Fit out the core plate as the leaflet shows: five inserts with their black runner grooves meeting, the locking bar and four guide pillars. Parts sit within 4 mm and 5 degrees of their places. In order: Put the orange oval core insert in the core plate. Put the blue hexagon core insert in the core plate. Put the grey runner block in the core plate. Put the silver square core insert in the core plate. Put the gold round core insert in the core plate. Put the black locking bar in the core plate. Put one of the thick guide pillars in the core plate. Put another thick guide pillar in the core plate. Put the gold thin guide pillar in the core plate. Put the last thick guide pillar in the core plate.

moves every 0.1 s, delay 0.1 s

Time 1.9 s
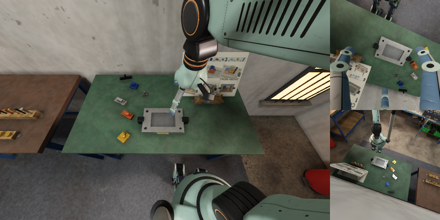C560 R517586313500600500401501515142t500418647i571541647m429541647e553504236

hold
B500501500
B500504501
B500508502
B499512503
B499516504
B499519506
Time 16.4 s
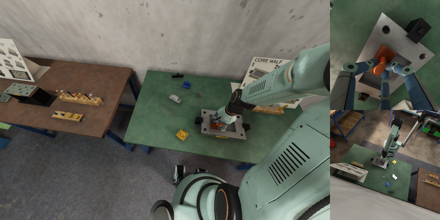C560 R577654316502600501510499600013t500473646i505504644m493505644e561516273

R498503498
R498504498
R498504498
R498503498
R498501498
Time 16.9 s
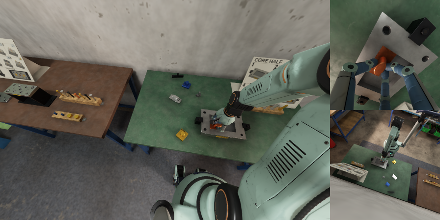C560 R577657315502600502509498600013t500473646i505504644m493505645e562518275

hold
Rt500529484i489478485
hold
R498502498t500516493i493490493m506493495
R499501499t500500501i499500500m501500500
Rt500498500i502501500m498501500
R500499500t500496500i504501500m496501500
R500495500t500490499i516507500m485507500
R500489500t500484500i528513500m475513500
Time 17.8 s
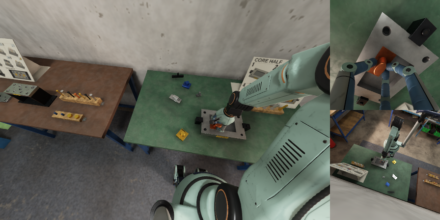C560 R577657316502600501509499600018t500470646i507506645m491507645e562518276

R500479501t500491500i521511501m481510501
R499466504t500500501i511506501m490506501
R493465516500502500500t500506500i503502501
R485477534500505500500m499500501
R480490550500507501500t500503500
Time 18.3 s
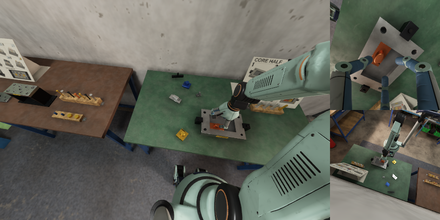C560 R576644319502600501511498599058t500461646i531518646m469518646e559513267

R477500557500507501500
R476506559500507501500
R475507558500508501500
R476507558501508501500
R476507559501508501500
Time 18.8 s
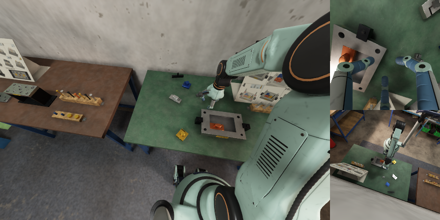C560 R564643348502600500524500597056t500464646i531518646m469518647e556522284

R476508559501508501500
R475508559501508501500
R476508558501507501500
R476508559501507501500
R478509556501507501500
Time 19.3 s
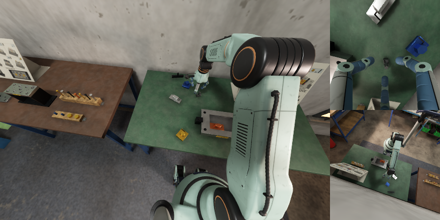C560 R551647380501600499538500592056t500464646i531518646m469518647e550543304

R479511552501507501500
R484514539501506501500
R490517523
R496514510501501500500
R500509504
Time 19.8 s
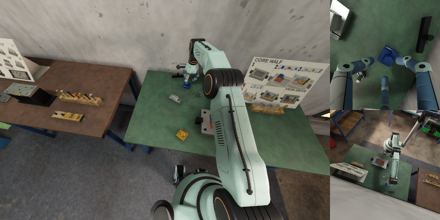C560 R541653403500600499548501588056t500464646i531518646m469518647e545574318

hold
R500502500
hold
hold
hold
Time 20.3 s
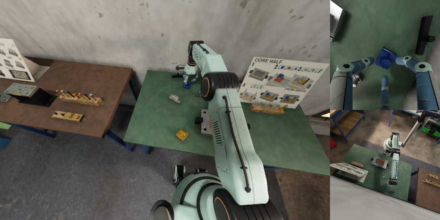C560 R541656404500600500548500588056t500464646i531518646m469518647e545577319

hold
hold
R501501501
hold
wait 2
R500502500t500505500i496498500m504498500
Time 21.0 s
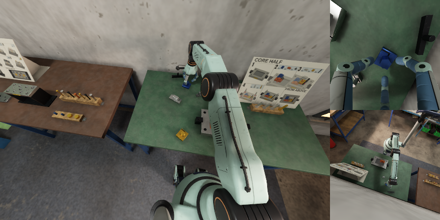C560 R541656404500600500548500588056t500464646i531518646m469518647e545577319

R500505501
R500509501t500505500i496498500m504498500
R500511501t500505500i496498500m504498500
R501511501t500505500i497498500m504498500
R501511501t500505500i497498500m504498500
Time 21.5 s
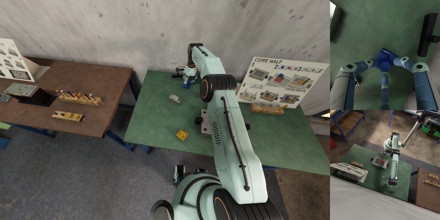C560 R541660405500600500548500588044t500471646i526515646m474515647e545580320

R500508500t500505500i497498500m504498500
R499504500t500505500i497498500m504498500
Rt500505500i497498500m504498500
R500501500t500505500i497498500m504497500
Rt500505500i497498500m504497500
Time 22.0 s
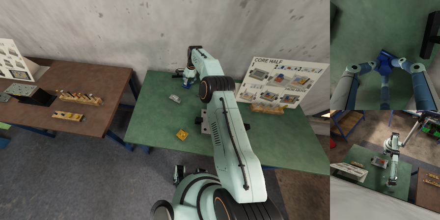C560 R541663405500600500548500588031t500479646i522513646m480512647e545582320

Rt500499500i496498500m504497500
Rm500500499
Ri496498500m500500499
hold
Ri499499500
Rt500509496i490494495m511494495
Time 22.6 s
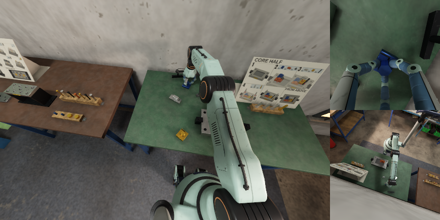C560 R541663405500600500548500588024t500480646i516510646m482510646e545582320

Rt500515493i483490490m519489490
Rt500513495i485491492m516491492
Rt500514494i482490490m518490490
R500498500t500516492i479488487m521488488
R500493500
R500485500t500517491i478487486m522487486
R501472498501498500500t500520490i476486484m525486484
R503462493501495500500t500522488i473484481m528484481
R509466479500486500500t500523487i472483479m529483480
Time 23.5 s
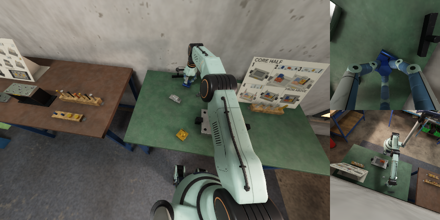C560 R542656404500600501546499589022t500482646i515509646m483510646e546573318

R515476465500476500500
R520486454500469499500i472484479
R522492449500465499500
R522497447499464499500
R522498447499464499500
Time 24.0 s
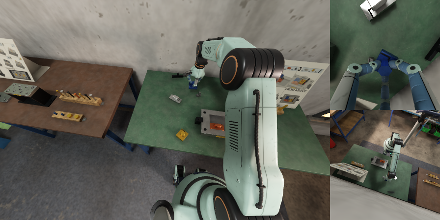C560 R550647386500600502503498600021t500482646i515509645m483510646e550546306

R522498447499464499500
R522498447499464499500
R523498447499464499500
R523498447499464499500
R522498447499464499500
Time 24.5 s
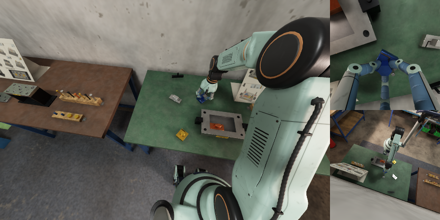C560 R562647357500600502440499580021t500482646i515509645m483510646e556527290

R522498448499464499500
R520499453499467499500
R518501458499471499500
R513505470499479499500
R508507483499487499500
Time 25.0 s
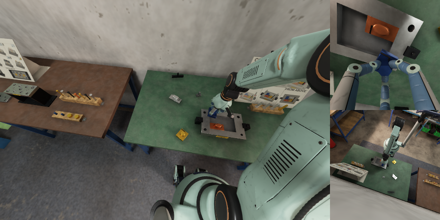C560 R573647330500600502404499528021t500482646i515509645m483510646e559517275

R503506493499494500500
R501504498
hold
R500500500
hold
